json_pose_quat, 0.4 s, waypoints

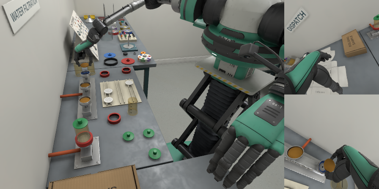R 463 -558 131, 1 0 -100, 90 -43 1, 26, tips 15 17 124, 15 73 126, 6 43 69, -10 41 61, -21 40 55. L 440 270 287, 1 0 -100, -100 0 -1, 96, tips 15 12 123, 21 -106 124, 4 -106 125, -13 -107 122, -28 -104 102. Camera 714 330 585, -48 -64 -60, -82 57 3
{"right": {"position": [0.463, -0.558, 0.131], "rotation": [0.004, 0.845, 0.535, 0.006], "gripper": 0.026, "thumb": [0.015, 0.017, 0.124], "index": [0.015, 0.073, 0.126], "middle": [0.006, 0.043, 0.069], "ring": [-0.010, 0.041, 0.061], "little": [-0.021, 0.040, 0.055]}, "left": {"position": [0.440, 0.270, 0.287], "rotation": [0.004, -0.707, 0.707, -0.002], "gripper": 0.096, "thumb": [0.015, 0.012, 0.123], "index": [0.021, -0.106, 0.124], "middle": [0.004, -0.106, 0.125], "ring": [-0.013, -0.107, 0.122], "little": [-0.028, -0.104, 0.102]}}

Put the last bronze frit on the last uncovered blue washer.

{"right": {"position": [0.464, -0.560, 0.128], "rotation": [0.006, 0.845, 0.535, 0.006], "gripper": 0.012, "thumb": [0.015, 0.021, 0.124], "index": [0.016, 0.068, 0.125], "little": [-0.021, 0.040, 0.056]}}
